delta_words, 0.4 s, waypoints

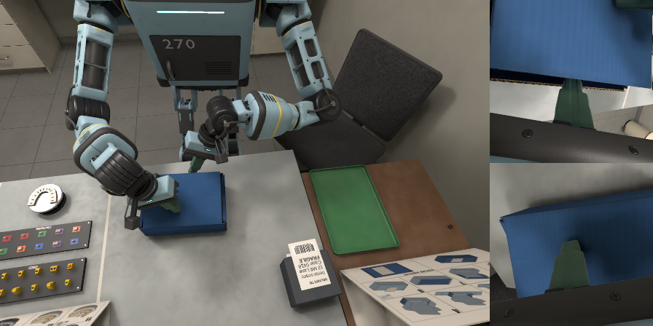R -160 681 289, 38 92 3, -92 38 -9, 0. L -128 687 406, -43 85 -31, -88 -47 -9, 0. Base. Camera 1607, 3 84 54, 100 -4 0

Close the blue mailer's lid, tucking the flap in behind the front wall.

R left 1 down 5 away 1 cw 1 L right 2 up 4 away 4 tipaway 0 open 1 B500500500
